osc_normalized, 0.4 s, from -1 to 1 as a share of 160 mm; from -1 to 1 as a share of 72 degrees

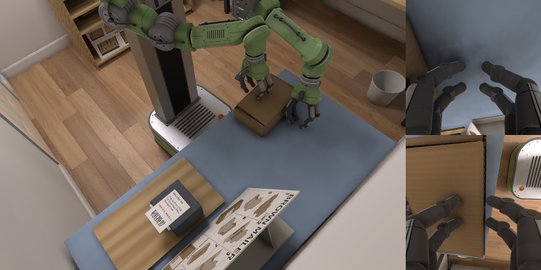R 485 -15 87, 10 1 -100, -100 -1 -10, 37, tips 18 -27 147, 18 27 146, -18 26 146, -18 -27 146. L 668 17 28, 20 -34 -92, 98 8 18, 21, tips 18 18 146, 18 -19 146, -18 -18 147, -18 18 147. Base. Camera 902 -592 939, -42 31 -85, 70 71 -9

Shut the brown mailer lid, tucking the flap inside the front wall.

[-0.007, 0.001, -0.055, -0.001, 0.004, 0.001, 0.40, 0.000, -0.006, 0.001, 0.000, 0.000, 0.000, 0.000, 0.000, 0.000, 0.000, 0.000, 0.000, 0.000, 0.000, 0.000, 0.000, 0.000, 0.000, 0.67, 0.000, 0.000, 0.000, 0.000, 0.000, 0.000, 0.000, 0.000, 0.000, 0.000, 0.000, 0.000, 0.000, 0.000, 0.000]
